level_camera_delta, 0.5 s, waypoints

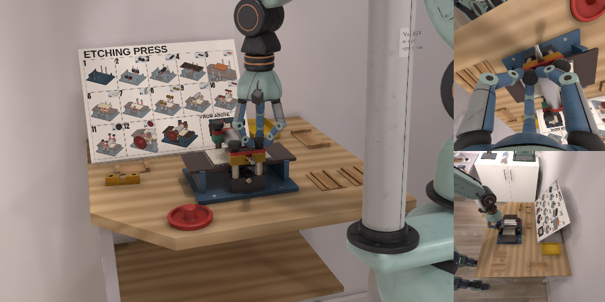R 60 359 981, 0 100 0, -81 0 58, 20, tips 0 -18 145, 18 9 146, -14 8 145. Base. Camera 482, -1 36 93, 100 2 0

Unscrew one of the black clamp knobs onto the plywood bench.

R499499498500371500485t500516492i479485486m521494488 B500500500
